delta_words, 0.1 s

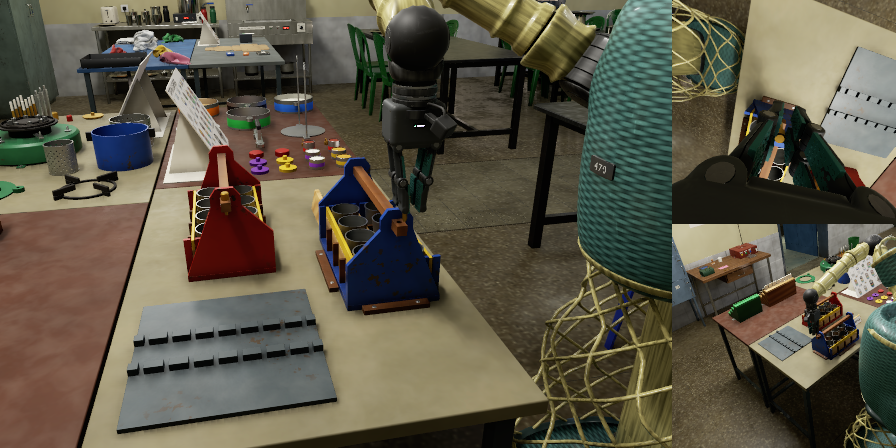R 109 309 796, 0 100 1, -98 0 -20, 13. Base. Camera 1337, -1 41 91, 100 1 0

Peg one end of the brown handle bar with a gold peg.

R left 2 down 1 away 8 close 13 B500500500
